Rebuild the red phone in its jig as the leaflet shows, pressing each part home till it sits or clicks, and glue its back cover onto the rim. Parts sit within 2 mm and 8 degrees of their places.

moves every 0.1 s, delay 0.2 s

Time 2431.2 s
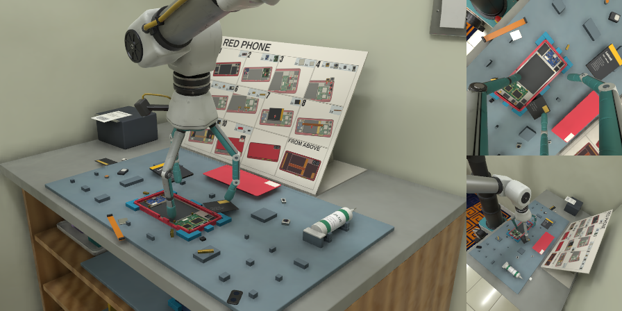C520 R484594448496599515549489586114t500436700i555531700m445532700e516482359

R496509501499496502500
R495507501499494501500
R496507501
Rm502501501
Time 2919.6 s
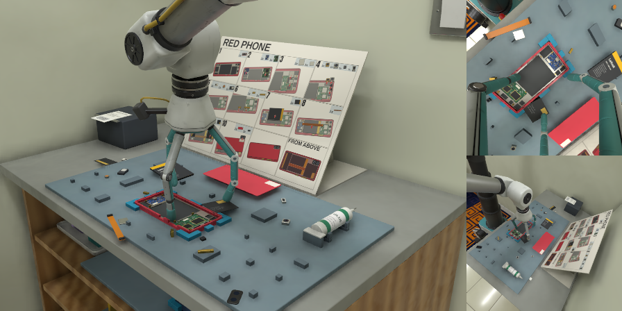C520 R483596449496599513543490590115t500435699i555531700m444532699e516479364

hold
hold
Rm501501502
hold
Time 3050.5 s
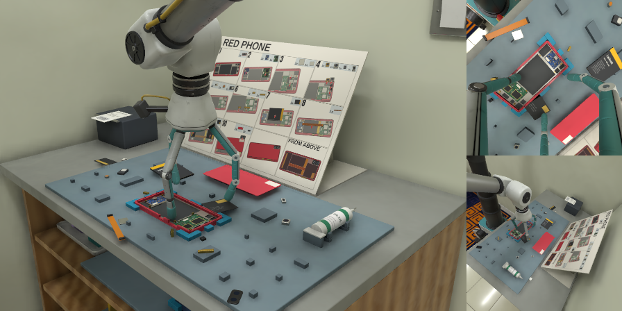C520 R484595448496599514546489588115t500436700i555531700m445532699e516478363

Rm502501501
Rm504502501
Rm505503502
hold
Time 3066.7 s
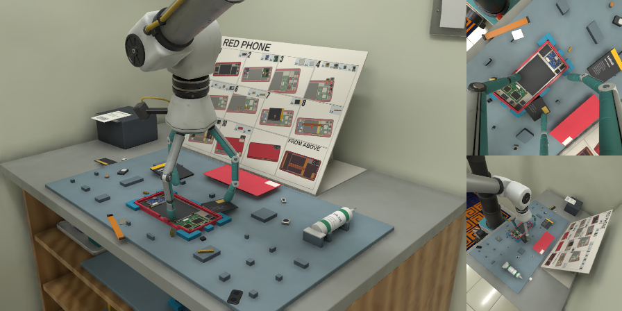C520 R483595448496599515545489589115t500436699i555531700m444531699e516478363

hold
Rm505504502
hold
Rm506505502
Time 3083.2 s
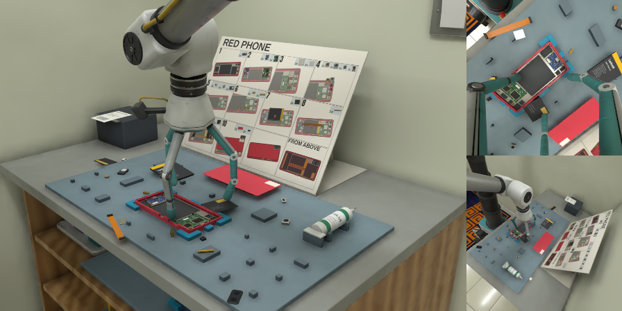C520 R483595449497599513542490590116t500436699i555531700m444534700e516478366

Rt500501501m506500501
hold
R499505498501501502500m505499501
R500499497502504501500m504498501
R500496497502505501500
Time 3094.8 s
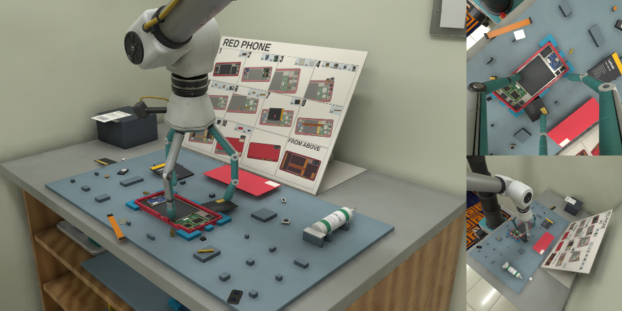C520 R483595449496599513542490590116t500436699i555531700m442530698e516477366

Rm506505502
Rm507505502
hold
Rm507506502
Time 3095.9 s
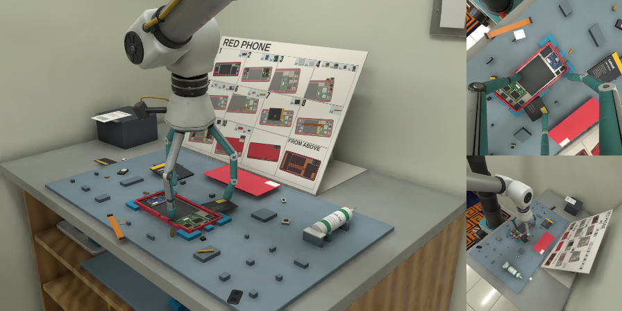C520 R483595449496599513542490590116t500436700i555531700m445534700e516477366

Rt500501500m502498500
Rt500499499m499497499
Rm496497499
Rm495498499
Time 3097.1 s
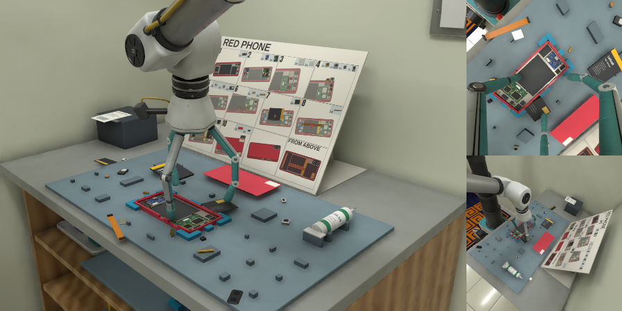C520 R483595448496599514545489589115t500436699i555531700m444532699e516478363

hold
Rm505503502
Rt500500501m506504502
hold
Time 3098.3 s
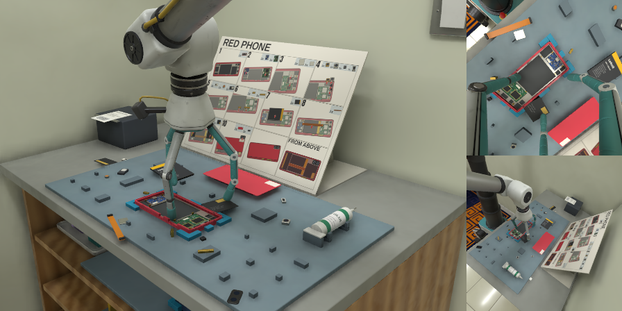C520 R483595449496599513542490590116t500436700i555531700m443531699e516477366

Rm508504501
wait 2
R498507499m506501501
R499502498501502501500m505500501
R500497497501505501500m504499501
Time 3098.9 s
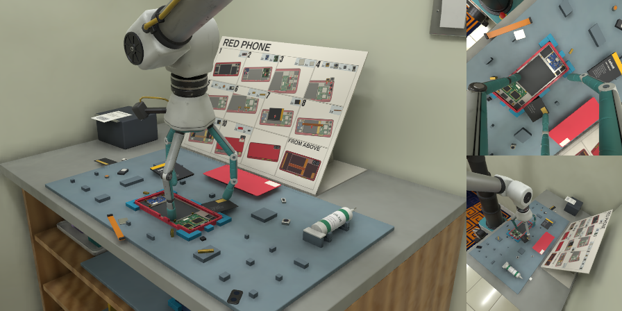C520 R483595449496599513542490590115t500436700i555531700m446535700e516477366

R500496497m503498501
R499496498
Rm497497500
Rm495498499
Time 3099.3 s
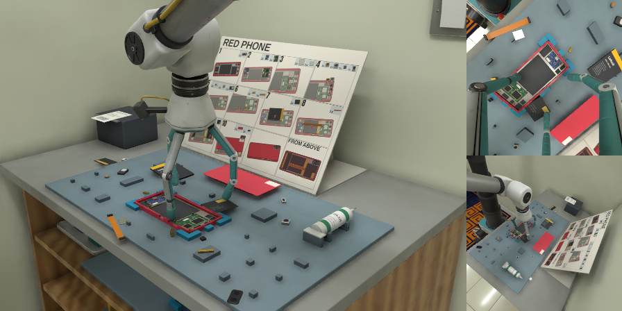C520 R484595448496599514545490588113t500436700i555531700m450535700e517477364

hold
Rm497500499
R499503500
R499508500
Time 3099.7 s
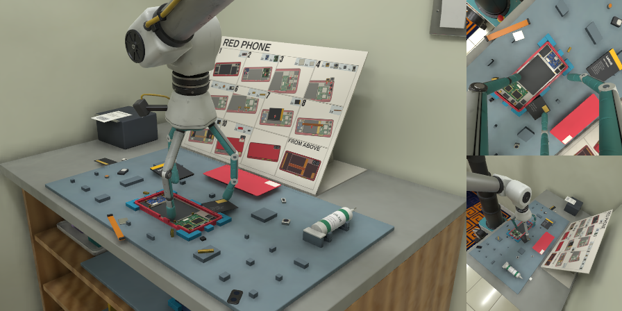C520 R484594448496599514546489588114t500436700i555531700m446532700e517477363

R498510500500499500500
R496509501500495500500
R496507501500494500500
R496507501
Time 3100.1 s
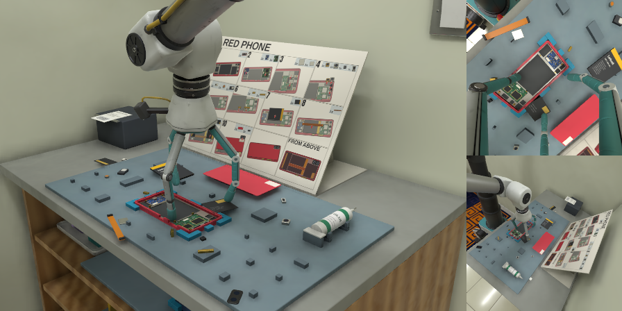C520 R484595448496599514546489588115t500436700i555531700m444532699e516477364

Rm503501501
Rt500500499
Rm505502502
Rt500501500
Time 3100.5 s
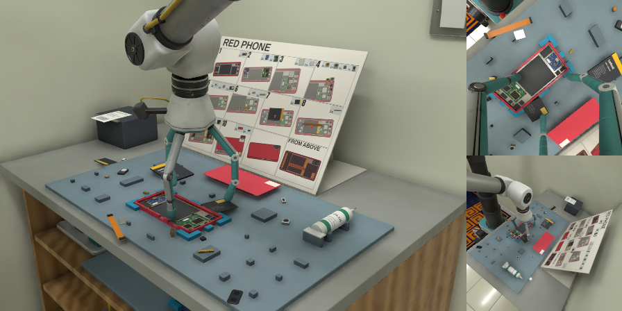C520 R483595449496599513541490590117t500435700i555531700m441531698e516477365

Rm506502502
hold
Rt500501501m506501501
hold
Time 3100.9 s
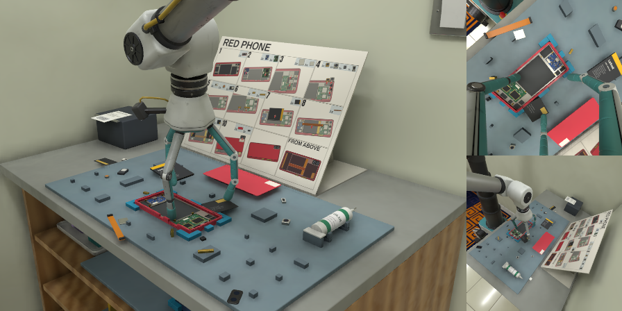C520 R483595449496599513541489590117t500435699i555531700m442532699e516477366

Rm506500501
Rt500502501
Rm506500502
hold
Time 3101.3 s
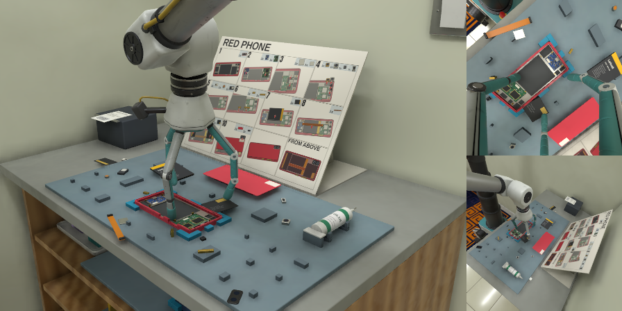C520 R483595449497599513541489590116t500435699i555531700m444533699e516477366

Rm506499502
hold
Rt500503500
hold
R499505498501501502500
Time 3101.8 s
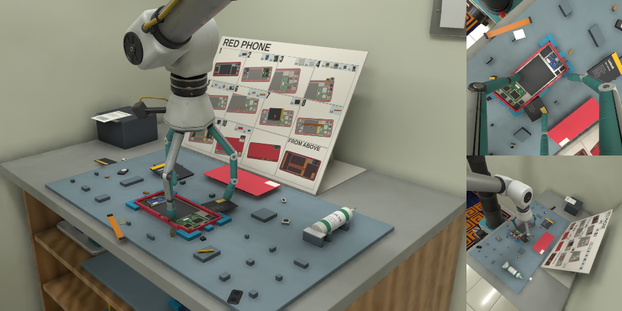C520 R483595449497599513541489590116t500435700i555531700m444533700e516477366

R500499497501504501500m506498501
R500496497502505501500m506498501
hold
R498497498t500499500m501498500
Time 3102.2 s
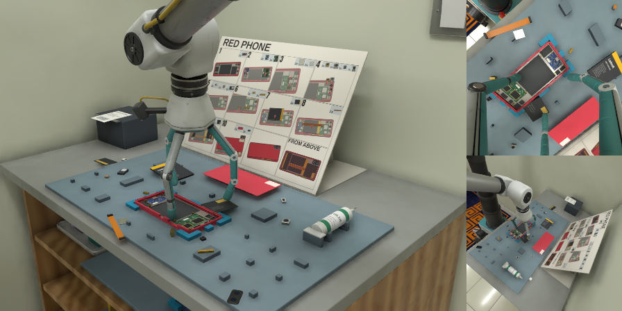C520 R483595449497599513543489590114t500437699i555531700m446534700e516477365

Rt500498500m496500499
Rm495500499
Rm496501499
hold
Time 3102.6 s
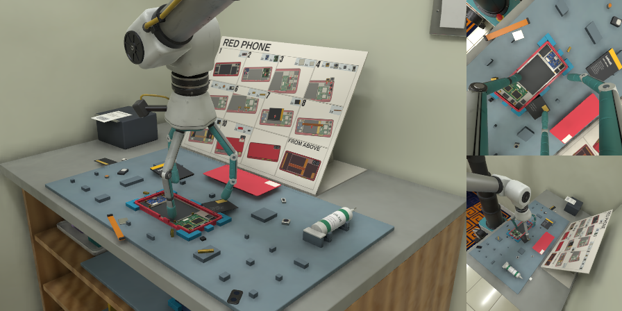C520 R484594448496599515546488588112t500437700i555531700m449531700e517477363

R498505500
R498510500499500500500
R497511500499497500500
R496508501499494501500
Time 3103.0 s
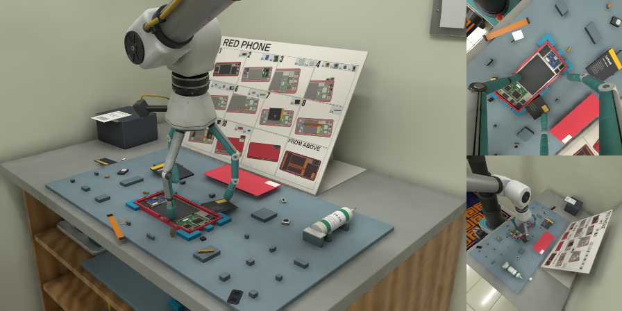C520 R484595448496599515546488588115t500436700i555531700m445532699e517477363

hold
R497507500
hold
Rm504503502
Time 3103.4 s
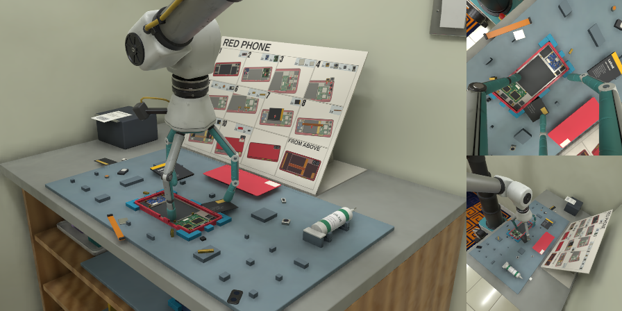C520 R483595449495599514542490590116t500436699i555531700m441530698e516478365

Rm505503502
Rm506504502
hold
Rm507504502
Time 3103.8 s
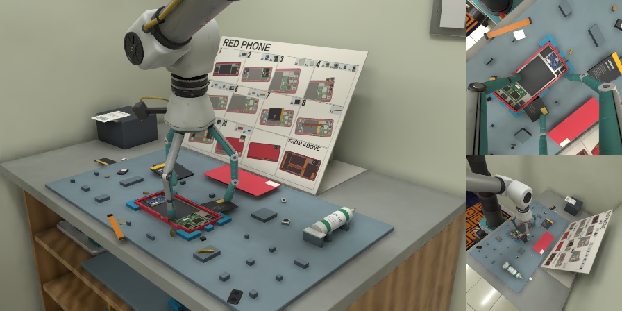C520 R483595449496599513542490590116t500436699i555531700m441530699e516478365

Rm507504502
Rm508505502
hold
Rm509505501
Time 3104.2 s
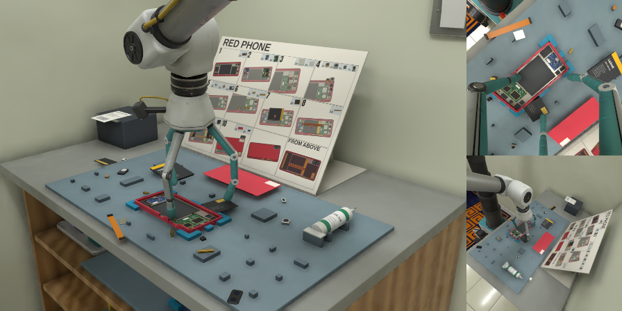C520 R483595449496599513542490590116t500436699i555531700m442531699e516478365

hold
Rt500499501
hold
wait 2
R498507498m505501502e500499502
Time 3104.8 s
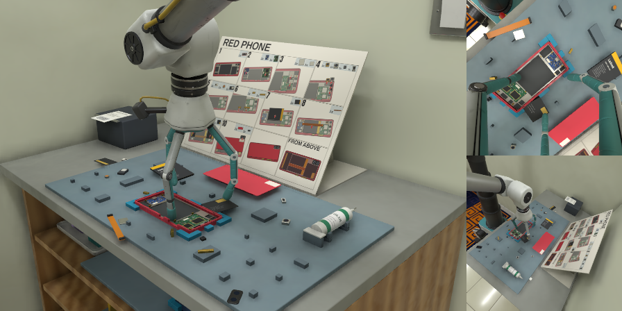C520 R483595449496599513542490590115t500436700i555531700m446534699e516478365

R499502498501502501500m505500502
R500497497501504501500m504499502
R500496497501504500500t500500499m503498501
Rm500497500
R498498498501501500500m497497499
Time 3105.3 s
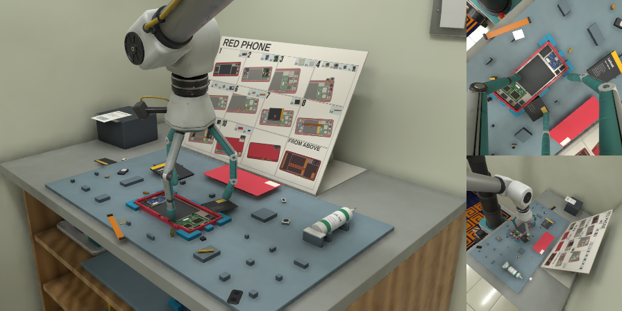C520 R483595449496599514544489589114t500435700i555531700m449536701e516477365

Rm495499499
hold
hold
R498505500
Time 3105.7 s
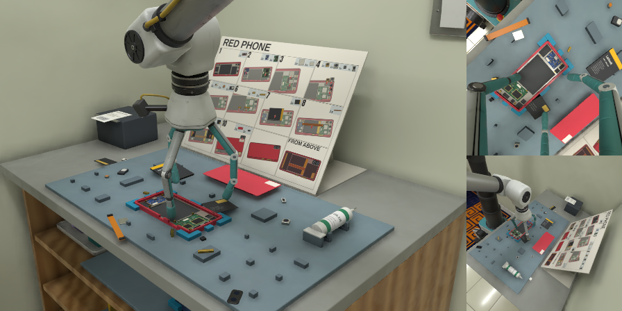C520 R484594448496599515546489588114t500436699i555531700m447532700e517477363

R498510500500499500500
R497511501500497501500
R496508501499494501500
Rt500501501
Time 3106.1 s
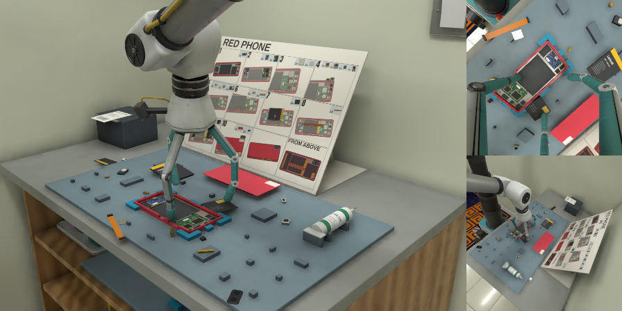C520 R484595448496599515546489588115t500435699i555531700m445532700e517477364

Rm501501500
R498507500500498501500m503502500
Rm504502501
Rm505503501
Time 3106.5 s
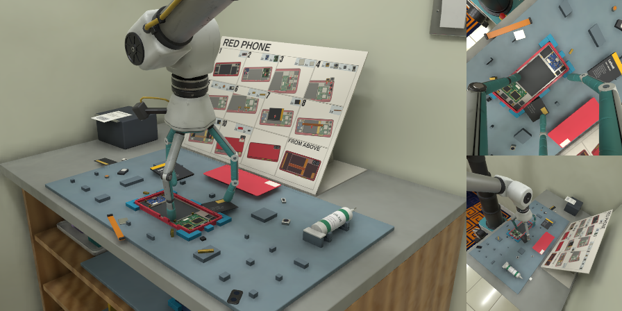C520 R483595449496599513542490590116t500436699i555531700m441530699e516477365

Rm506503502
hold
Rm507504502
Rm507504502
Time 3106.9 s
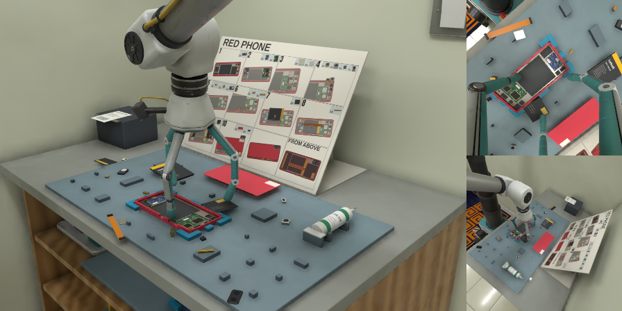C520 R483595449496599513542490590116t500436700i555531700m441530698e516477366

Rm507505502
Rm508505502
hold
hold
Rm507504501
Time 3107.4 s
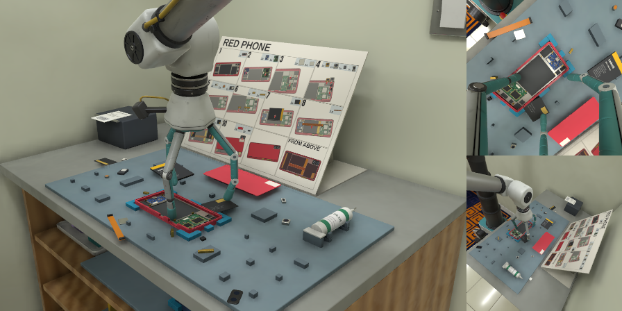C520 R483595449496599513542490590116t500436700i555531700m444532699e516477366

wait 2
Rt500501500
R498507499
R499502498502502501500m505500502
R500497497502505501500t500502501m504500502
R500496497m503499501
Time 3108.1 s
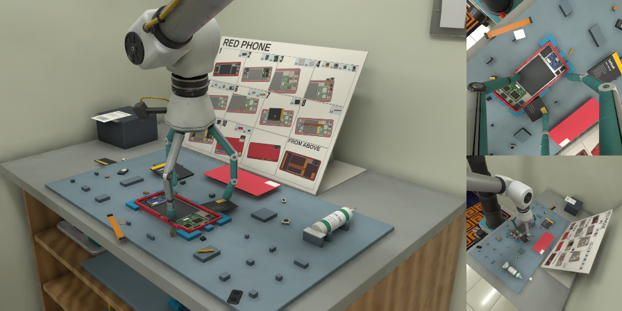C520 R483595449496599513542490590115t500435699i555531700m446535699e516477366

Rm501497500
Rt500499500m498497500
R498499500t500499499m495498499
hold
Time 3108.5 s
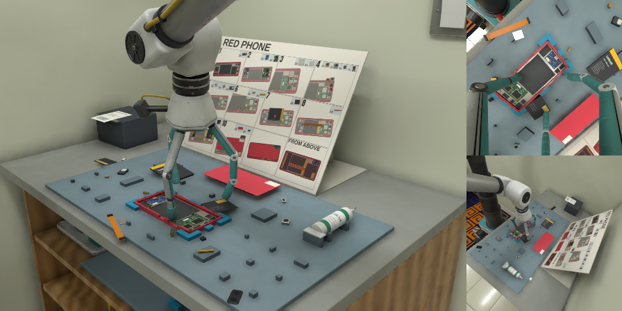C520 R484594448496599515546489588112t500437700i555531700m450533701e517477363

Rm497500499
R498503499
R498508499
R498511500500499500500
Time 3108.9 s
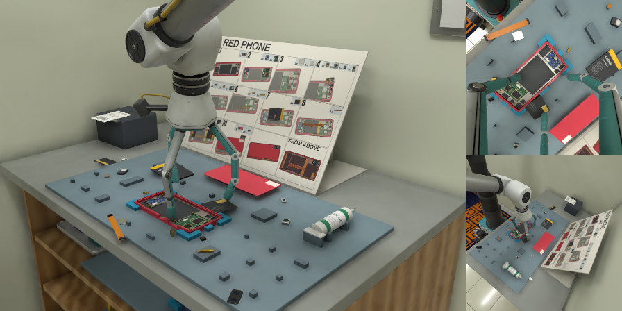C520 R484594448496599515546489588114t500436699i555531700m445532700e517477363

R497509501499496500500
R496507501499494500500
hold
R497507500t500500501
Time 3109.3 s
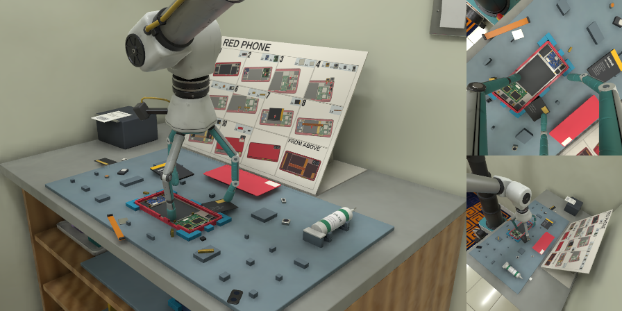C520 R483595449496599514544489589115t500436699i555531700m443531699e516478364

R498507499m504503501
hold
Rm505503502
hold
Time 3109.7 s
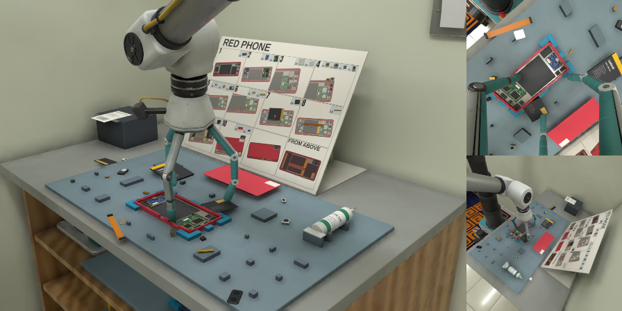C520 R483595449496599513541489590116t500436700i555531700m442531699e516478365

Rm505502502
R498508499501499502500
Rm505502501
hold
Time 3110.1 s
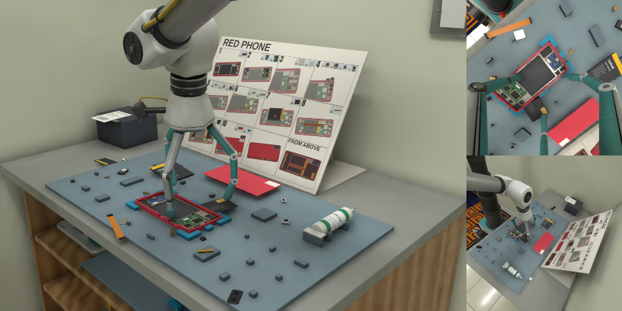C520 R483595449497599513541489590116t500436700i555531700m443532699e516477365

Rm505501501
Rm505501501
hold
Rm505500502
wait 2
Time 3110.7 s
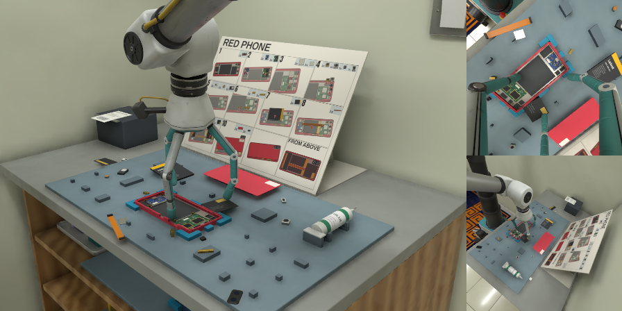C520 R483595449496599513541489590116t500436700i555531700m444533699e516477365

hold
R499505498501501502500m505499501
R500499497501504501500t500501500
R500496497501505501500e501497495
Re501496497
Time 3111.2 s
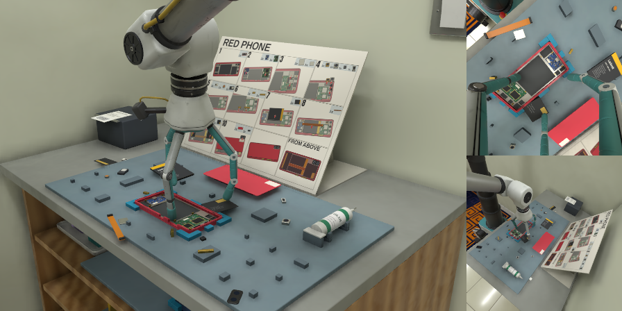C520 R483595449496599513542489590116t500436700i555531700m445533700e516477365

Rm500498500
R498499499m497499499
Rm496500499
Rt500499500
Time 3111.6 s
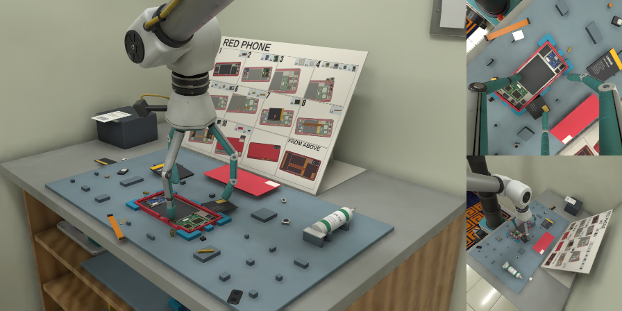C520 R484594448496599514546489588112t500436700i555531700m449532701e517477364

R499501500
R499505500m499500500
R498510500
R497511500500497500500
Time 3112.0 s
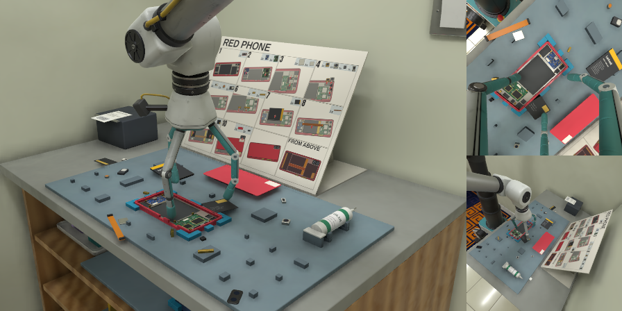C520 R484594448496599514546489588115t500436700i555531700m445532700e517477363

R496508501500495500500
R496507500500494501500t500501500
R497507500
Rm503502501
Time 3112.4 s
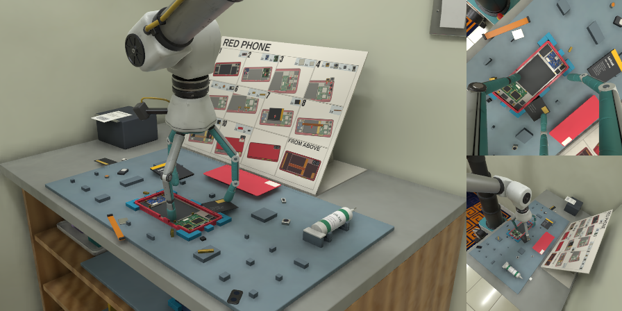C520 R483595448496599514544489589116t500436699i555531700m443531699e516477364

Rm505503501
hold
Rm507504502
hold
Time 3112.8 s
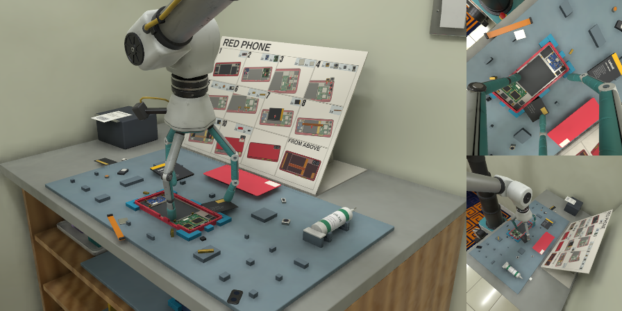C520 R483595449496599514541489590117t500436699i555531700m441530699e516477365

Rm508505502
Rt500500501m508505502
Rm509505502
hold
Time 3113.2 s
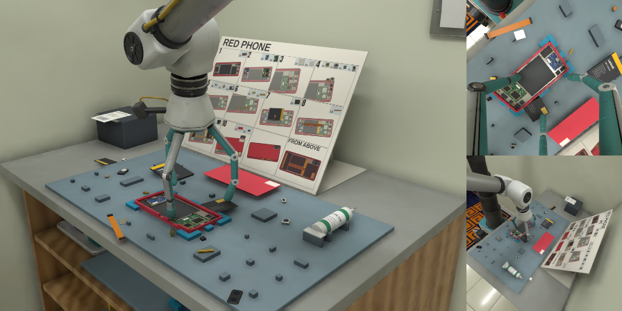C520 R483595449496599513542489590116t500436699i555531700m441530699e516477365

hold
Rm508503501
hold
hold
hold
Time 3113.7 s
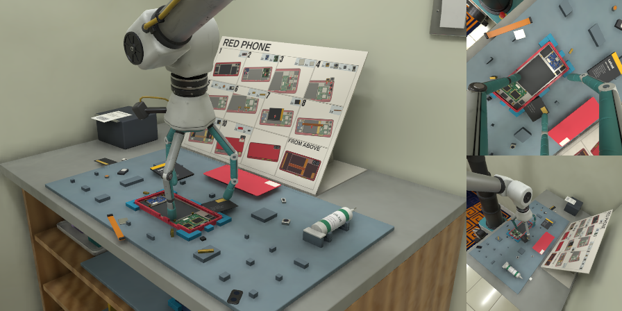C520 R483595449496599513542489590116t500435700i555531700m445534699e516477365

Rt500501500m505501501
R498507499501500502500m504500501
R499502498501502501500m504499502
R500497497501505501500m503498502
R500496497t500502500m502497501
R499496498501503501500t500501500m500497500
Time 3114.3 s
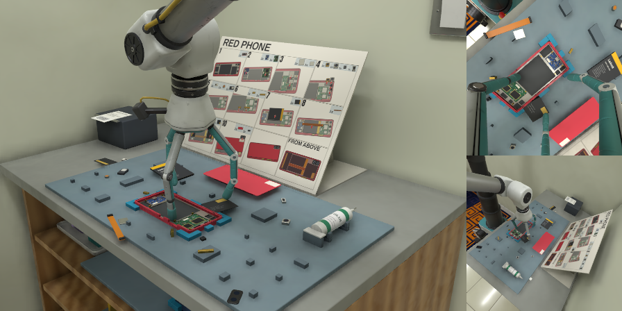C520 R483595449496599514542489590115t500435699i555531700m448535700e516477365

Rm497498499
Rt500499500m496499499
Rm496500499
hold
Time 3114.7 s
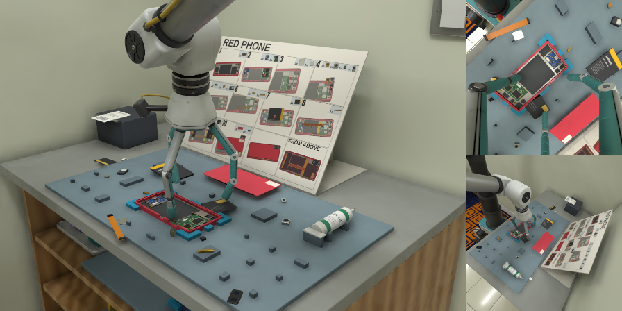C520 R484594448496599515546489588112t500437700i555531700m449532700e517477363

R498503499
R498508499
R497511500499498500500
R496510501499495500500
